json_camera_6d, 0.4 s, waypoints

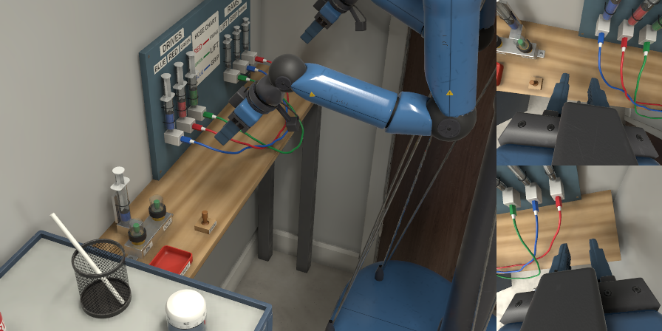R 169 -365 1845, -55 52 65, 37 -55 75, 32. L -47 -72 1447, -56 49 67, 41 -54 73, 32. Base. Camera 976, -1 -81 -59
{"right": {"position": [0.169, -0.365, 1.845], "rotation": [-0.747, -0.655, -0.110, 0.370, -0.547, 0.751], "gripper": 0.032}, "left": {"position": [-0.047, -0.072, 1.447], "rotation": [-0.721, -0.686, -0.100, 0.412, -0.539, 0.735], "gripper": 0.032}, "base": [0.000, 0.000, 0.000]}

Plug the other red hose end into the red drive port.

{"done": true}
